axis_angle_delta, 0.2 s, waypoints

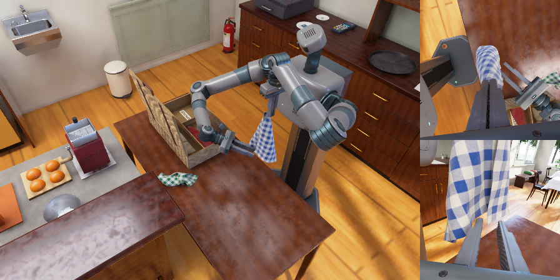R 418 34 219, -58 78 -24, 80 60 0, 25. L 374 75 492, 0 0 -100, 100 -8 0, 1. Base. Camera 1195 794 1403, -39 -58 -71, -82 57 -1

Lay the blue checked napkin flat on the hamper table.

right position: -0.3 1.2 0.4
left position: 0.0 0.0 0.0; rotation: -0.10 0.15 -0.98 0.1; gripper: 0.0
base: 0.0 0.0 0.0
